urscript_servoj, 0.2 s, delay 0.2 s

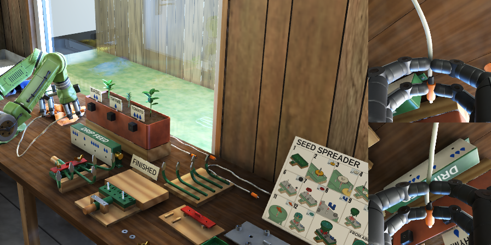R joints -10 -18 73 73 127 139 76, 529 -114 1008, 34 7 -94, 45 87 23, 0, tips 18 -7 129, 18 7 130, -18 10 128, -18 -11 129. L joints -9 0 53 67 117 158 2, 526 105 937, 4 -10 -99, 52 85 -6, 0, tips 18 8 130, 18 -7 132, -18 -8 131, -18 13 129. Torso joints 722. Base. Camera -454 -1777 1798, 63 66 -40, 73 -68 2
servoj([-0.1783, -0.3095, 1.2801, 1.2765, 2.2226, 2.4305, 1.3292]) # right
rq_move(255) # right
set_thumb([0.018, -0.007, 0.129]) # right
set_index([0.018, 0.007, 0.130]) # right
set_middle([-0.018, 0.010, 0.128]) # right
set_ring([-0.018, -0.011, 0.129]) # right
servoj([-0.1561, -0.0002, 0.9226, 1.1711, 2.0437, 2.7519, 0.0370]) # left
rq_move(255) # left
set_thumb([0.018, 0.008, 0.130]) # left
set_index([0.018, -0.007, 0.132]) # left
set_middle([-0.018, -0.008, 0.131]) # left
set_ring([-0.018, 0.013, 0.129]) # left
set_torso([0.722])
set_base([0.000, 0.000, 0.0000])

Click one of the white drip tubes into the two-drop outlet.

servoj([-0.0044, -0.3253, 1.4323, 0.9207, 2.1934, 2.4643, 0.8265]) # right
set_thumb([0.018, 0.014, 0.111]) # right
set_index([0.018, -0.025, 0.099]) # right
set_middle([-0.018, -0.020, 0.103]) # right
set_ring([-0.018, 0.020, 0.104]) # right
servoj([-0.2227, 0.0632, 0.6406, 1.2864, 2.1186, 2.5903, 0.3785]) # left
set_thumb([0.018, -0.015, 0.110]) # left
set_index([0.018, 0.026, 0.098]) # left
set_middle([-0.018, 0.025, 0.099]) # left
set_ring([-0.018, -0.018, 0.104]) # left
